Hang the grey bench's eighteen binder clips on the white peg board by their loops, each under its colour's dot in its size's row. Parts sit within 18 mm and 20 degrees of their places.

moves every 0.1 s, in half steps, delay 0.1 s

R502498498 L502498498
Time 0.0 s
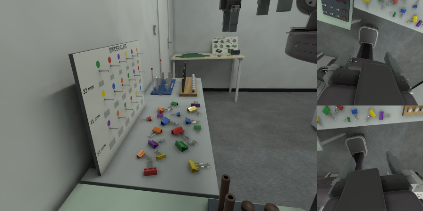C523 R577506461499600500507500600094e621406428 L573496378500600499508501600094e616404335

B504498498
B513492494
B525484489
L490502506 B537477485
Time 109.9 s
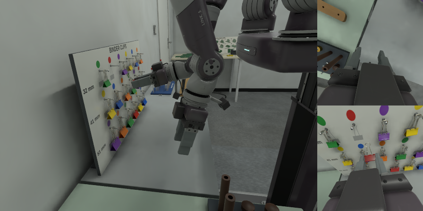C523 R473542409403515519518497598031e555473416 L512578354474597499494500600053e513454354

R480472480499500526500
R486490496
R494498502
hold
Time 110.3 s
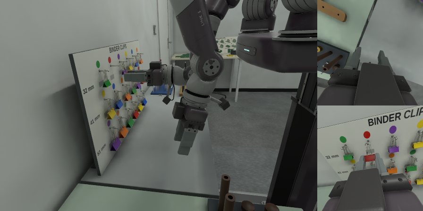C523 R469537406402500519519500598031e554477415 L512578354474597499494500600053e513454354

hold
hold
hold
R500496502
R496496502
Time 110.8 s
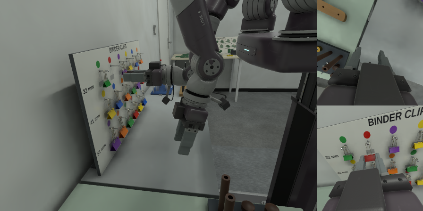C523 R469537406402500519519500598031e554477415 L512578354474597499494500600053e513454354

R490498504
R486498506
R482498506
R482498506
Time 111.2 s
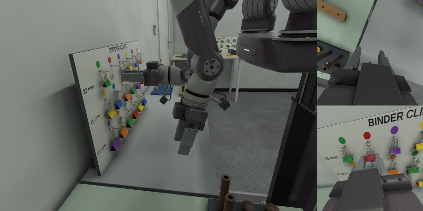C523 R466537406402500519519500598031e552478415 L512578354474597499494500600053e513454354

R486500504
R492502504500500500513
hold
R500498502
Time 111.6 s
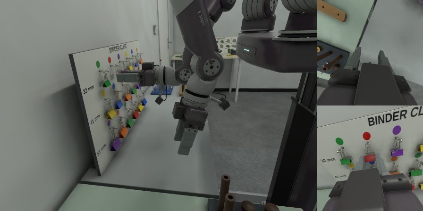C523 R463537407402500519519500598044e551479416 L512578354474597499494500600053e513454354

hold
R506498500
R518496498500498500500
R536496495500496500500
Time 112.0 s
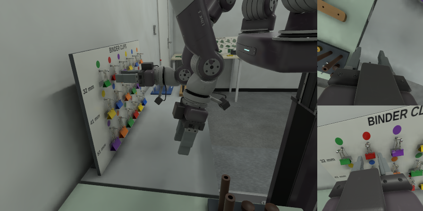C523 R464537406402500518518500598044e552479416 L512578354474597499494500600053e513454354

R556504497502492494500
R568516501502486484540
R568542513503470466540
R563568525503456448540
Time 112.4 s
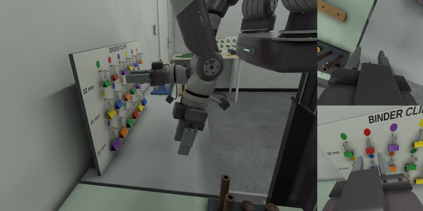C523 R475540406401508510510497599064e557471418 L512578354474597499494500600053e513454354

R563582533503452438515
R563580535503454436500
R549560527503466450500
R536540519503480466500
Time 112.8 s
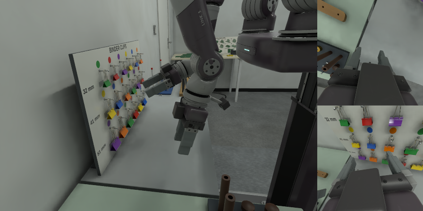C523 R487556412415548479476498597094e555461432 L512578354474597499494500600053e513454354

R518518508502490482500
R508506504
hold
R502498502
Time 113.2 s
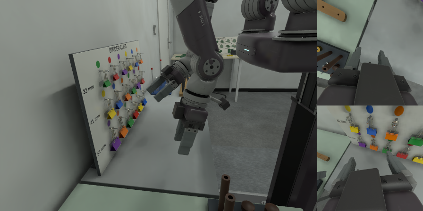C523 R490560413422557475469500595094e555460435 L512578354474597499494500600053e513454354

hold
hold
hold
hold
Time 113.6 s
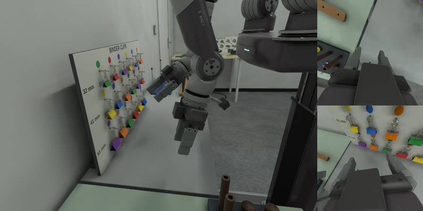C523 R490560414422557475469500595094e555460435 L512578354474597499494500600053e513454354

hold
hold
hold
hold
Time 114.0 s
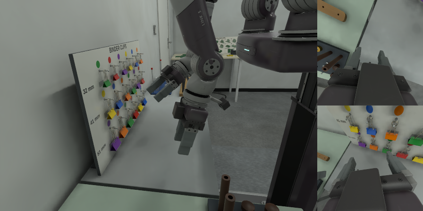C523 R490560414422557475469500595094e555460435 L512578354474597499494500600053e513454354

done
